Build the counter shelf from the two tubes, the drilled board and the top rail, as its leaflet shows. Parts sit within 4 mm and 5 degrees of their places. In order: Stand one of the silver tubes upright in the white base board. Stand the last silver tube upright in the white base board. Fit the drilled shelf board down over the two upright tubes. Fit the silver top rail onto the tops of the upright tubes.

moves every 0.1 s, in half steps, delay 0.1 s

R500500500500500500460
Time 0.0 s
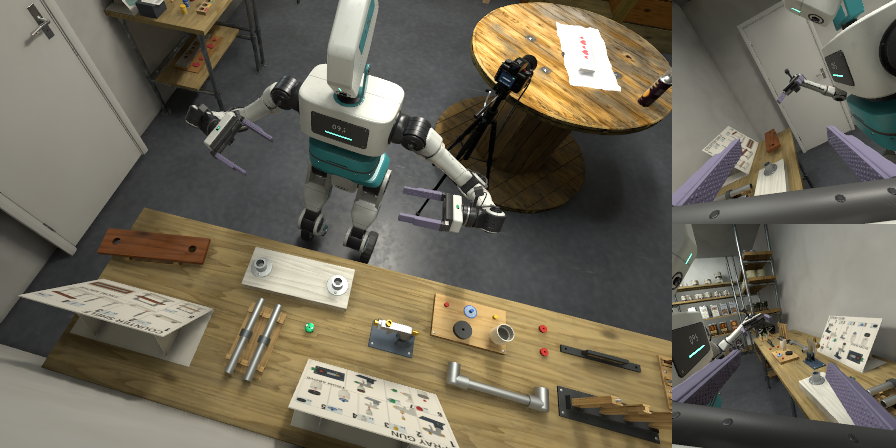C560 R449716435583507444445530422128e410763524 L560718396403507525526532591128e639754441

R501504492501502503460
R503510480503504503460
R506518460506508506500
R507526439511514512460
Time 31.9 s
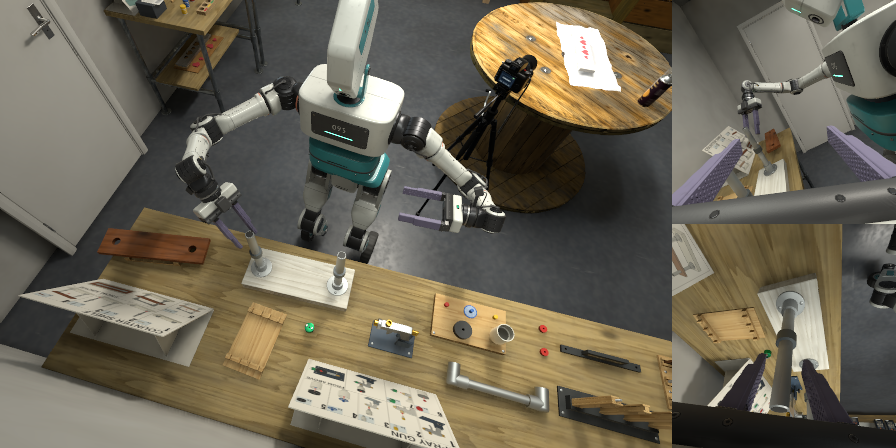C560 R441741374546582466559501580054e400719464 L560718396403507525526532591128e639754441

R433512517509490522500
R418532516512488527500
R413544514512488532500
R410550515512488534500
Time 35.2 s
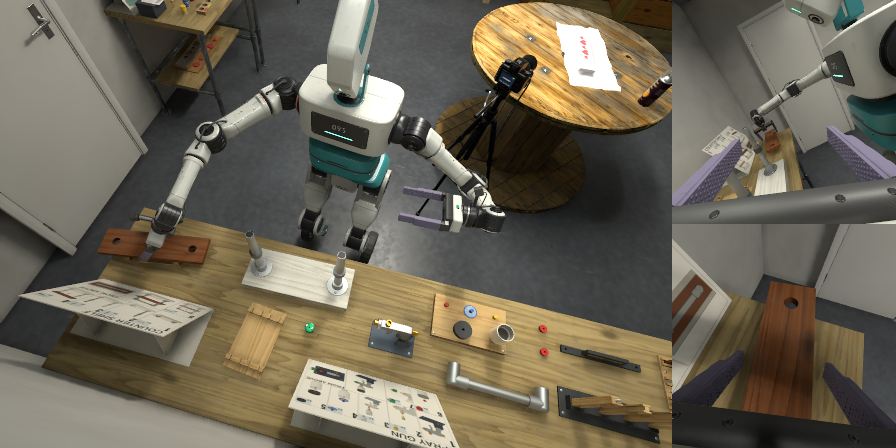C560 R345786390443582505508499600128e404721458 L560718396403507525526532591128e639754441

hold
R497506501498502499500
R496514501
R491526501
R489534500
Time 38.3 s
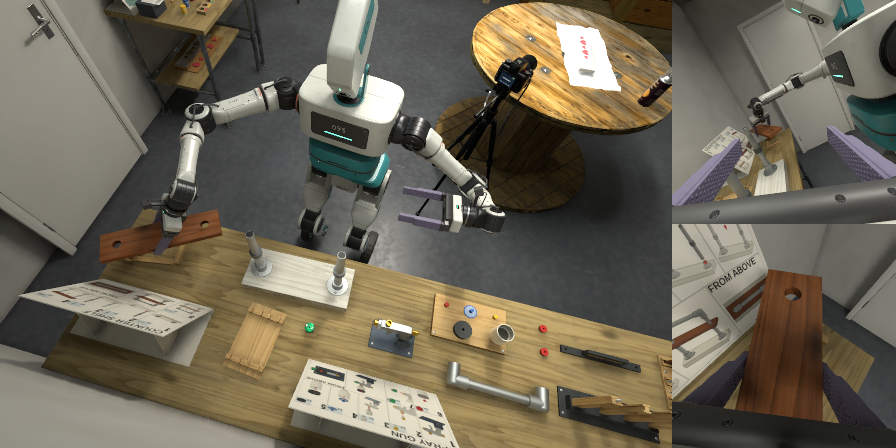C560 R361766384445581480466501594100e395714472 L560717396403507525526532591128e639754441

R565434478500462500500
R564434480500462500500
R563436482500462500500
R562438481499462502500
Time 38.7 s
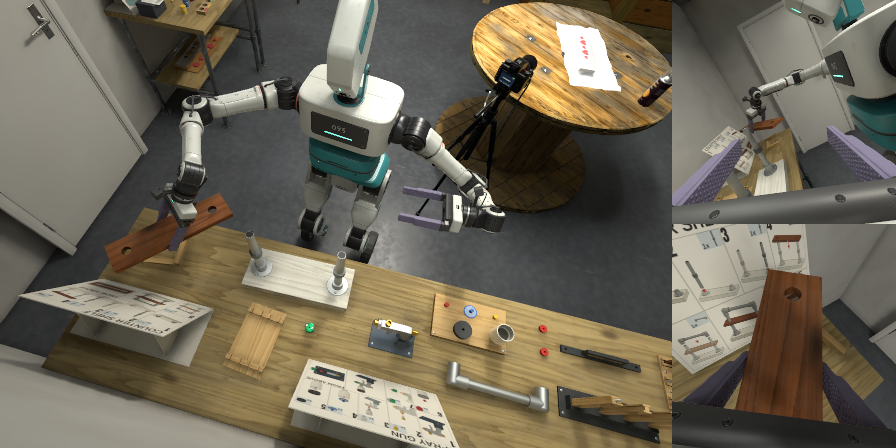C560 R378750379454580463437500578100e393708477 L560718396403507525526532591128e639754441

R561440483499464502500
R563442484500464500500e499474508
R561444483498462499500
R560448485497462501500
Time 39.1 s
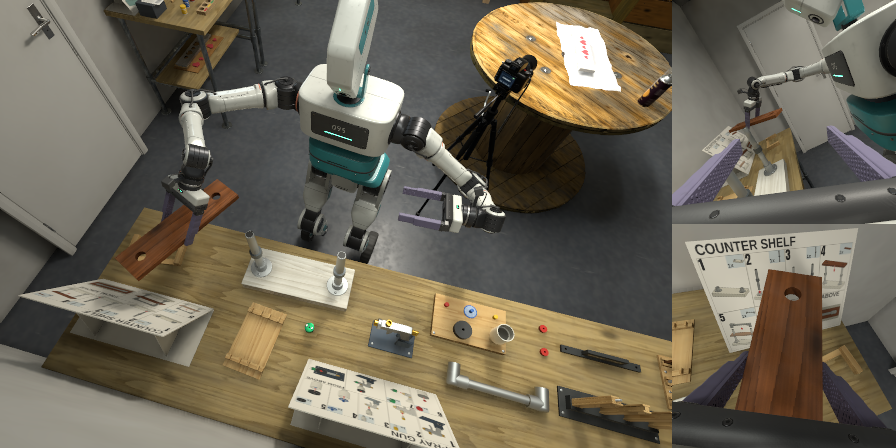C560 R391737375466580450417500556100e393703478 L560717396403507525526532591128e639754441

R560450485499464502500
R560450485499464502500
R560454487499464502500
R560458487497464501500
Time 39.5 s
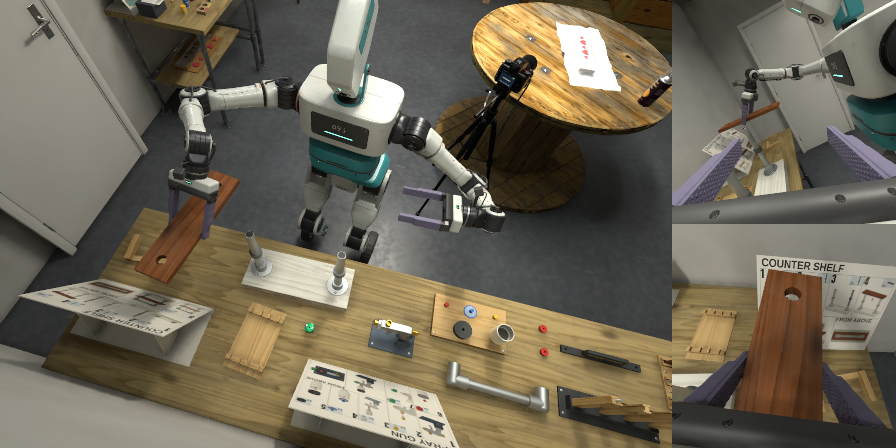C560 R405727372481579442405499530100e394700477 L560718396403507525526532591128e639754441

R559462489498462499500
R559464489500462500500
R559468489499464502500
R559472489499464502500
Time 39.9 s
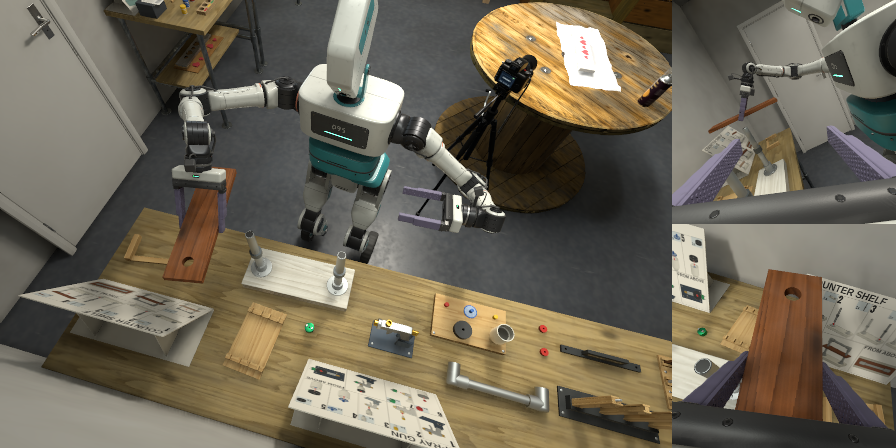C560 R416720369496579439400499504100e395699475 L560718396403507525526532591128e639754441

R561474489499464502500
R560478491499464502500
R564482493499464502500
R564486493500464500500
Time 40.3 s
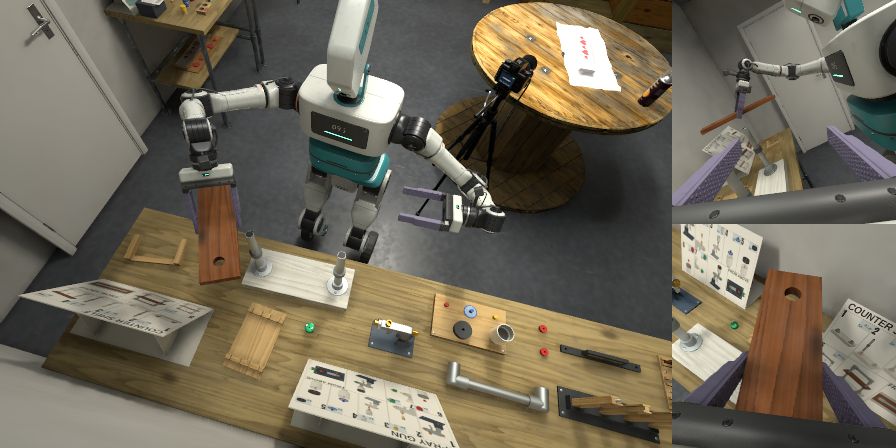C560 R430715367513579440403497475100e397697470 L560718396403507525526532591128e639754441

R562490492502464501500
R564494493501464503500
R566496493501464503500
R567498496502464501500
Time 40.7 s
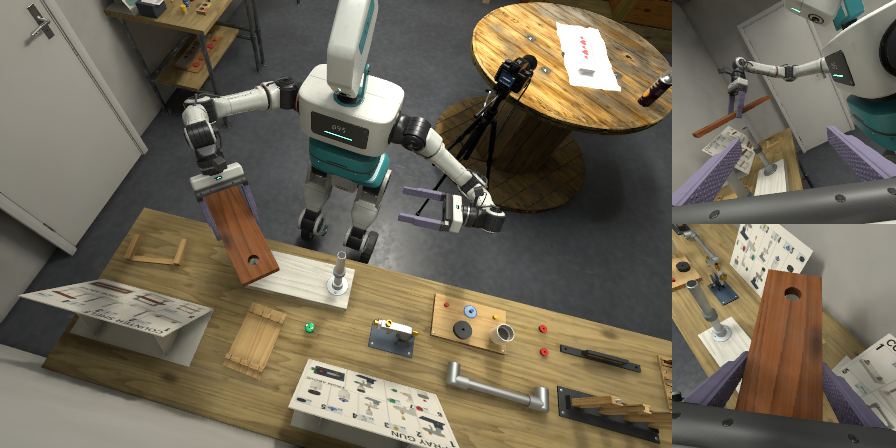C560 R445713365528580447414496449100e402697463 L560718396403507525526532591128e639754441

R567502496502464501500
R568506494502464501500
R568506494502462501500
R568508494502464501500
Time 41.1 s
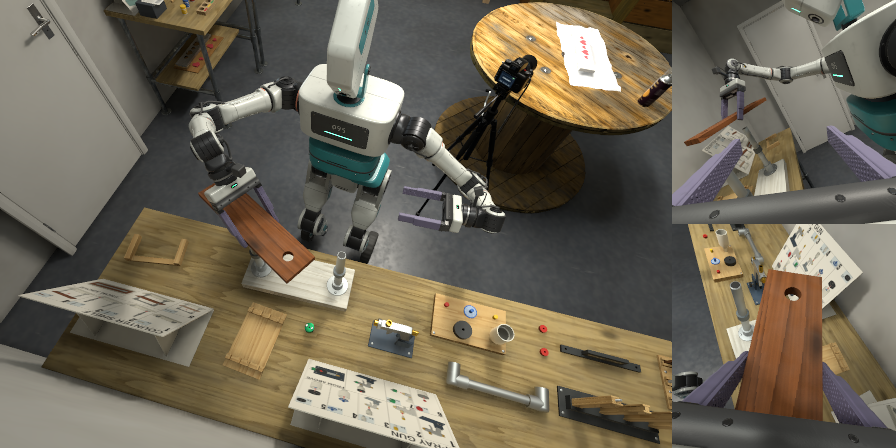C560 R460714364542581459433497426100e409697455 L560718396403507525526532591128e639754441

R570510495502464501500
R570510495502464501500
R567514496502464501500
R565516497502466501500
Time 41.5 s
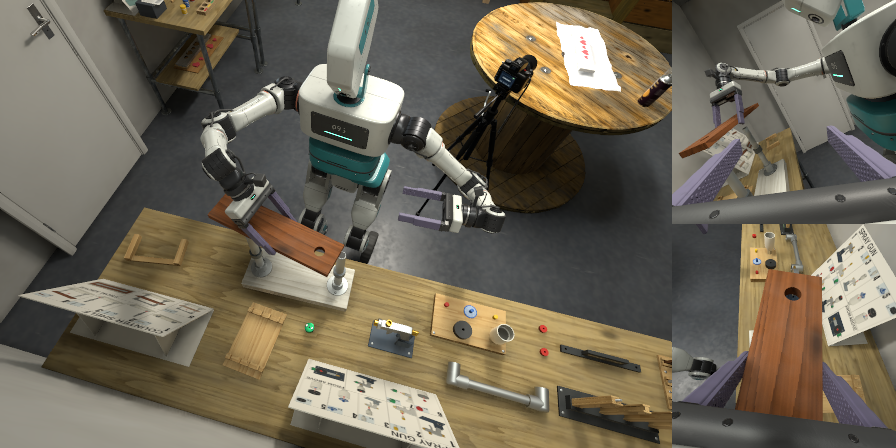C560 R475717363552581474457499410100e419697445 L560718396403507525526532591128e639754441

R554522496502472501500
R541528497502480501500
R523530500502488501500
R509524499
